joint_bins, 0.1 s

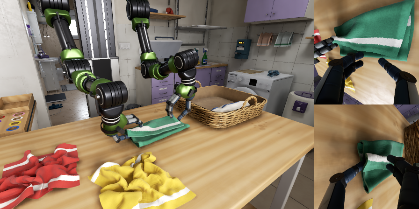R joints -9 32 61 0 -109 -97, 562 -52 913, -39 58 -71, -2 77 64, 49, tips 0 -12 145, 12 54 146, -12 54 146. L joints -4 23 87 -12 -109 -99, 593 144 965, -7 -47 -88, 13 87 -47, 34, tips 0 37 146, 12 -15 146, -12 -14 147. Torso joints 698. Base. Camera 1113 -244 1263, -80 47 -36, 50 86 0

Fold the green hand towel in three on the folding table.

128 128 128 128 128 128 59 128 129 128 128 121 128 128 121 128 128 128 128 128 128 128 70 128 128 128 128 128 128 128 128 128 128 128 128 128
